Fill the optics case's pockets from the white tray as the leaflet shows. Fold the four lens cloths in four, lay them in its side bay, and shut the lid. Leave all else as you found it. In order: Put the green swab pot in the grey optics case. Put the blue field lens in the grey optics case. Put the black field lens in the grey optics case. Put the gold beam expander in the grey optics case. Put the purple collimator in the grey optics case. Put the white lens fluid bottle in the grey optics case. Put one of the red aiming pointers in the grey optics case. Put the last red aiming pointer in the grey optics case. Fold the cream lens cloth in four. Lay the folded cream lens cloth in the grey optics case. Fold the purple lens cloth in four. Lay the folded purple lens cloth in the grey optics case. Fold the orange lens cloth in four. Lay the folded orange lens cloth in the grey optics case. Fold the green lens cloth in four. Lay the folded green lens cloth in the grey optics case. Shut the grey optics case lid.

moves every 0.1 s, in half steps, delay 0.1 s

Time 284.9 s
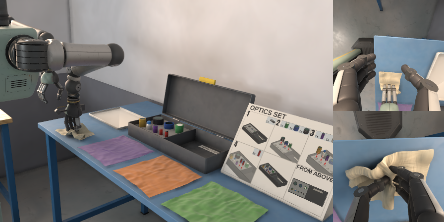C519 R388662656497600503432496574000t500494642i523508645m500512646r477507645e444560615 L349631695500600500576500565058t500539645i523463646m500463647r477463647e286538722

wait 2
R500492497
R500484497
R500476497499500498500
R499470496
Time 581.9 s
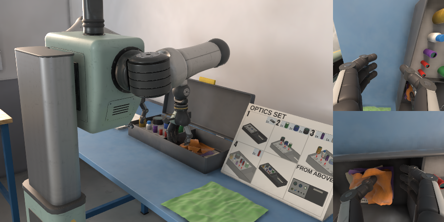C519 R520652603503600497435504576053t500464645i523535647m500535647r477535647e542545544 L468632612500600500576500565052t500536645i523466647m500466647r477466647e410533645

R499486496t500493500i500506500m500506500r500506500
R499480496501500502500t500494500i500506500m500506500r500506500
R499474496502498503500
R499472496504500502500
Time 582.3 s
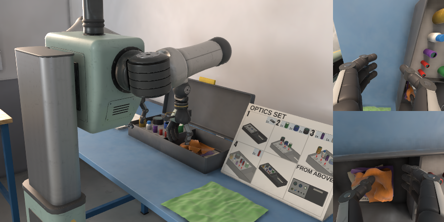C519 R520648603501600498435502576064t500458645i523540647m500540647r477540647e544543542 L468632612500600500576500565052t500536645i523466647m500466647r477466647e410533645

R501472494504500502500
R505468494501500502500
R509462493
R512460493e502474493
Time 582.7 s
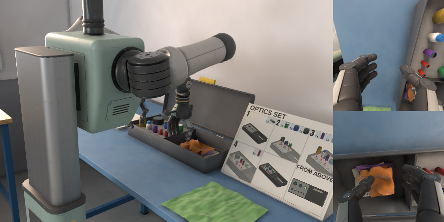C519 R520642602500600500435500576065t500458645i523541647m500541647r477541647e546540540 L468632612500600500576500565052t500536645i523466647m500466647r477466647e410533645

R514460492e504470489
R521464491
R525466490
R530470490
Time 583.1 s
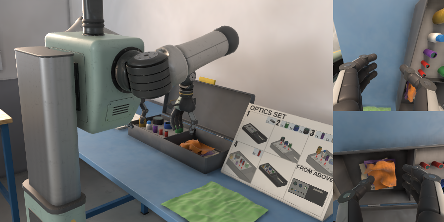C519 R525633601500600500435500576065t500458645i523541647m500541647r477541647e549533536 L468632612500600500576500565052t500536645i523466647m500466647r477466647e410533645

R531472488
R531474488
R531474488
R525480490
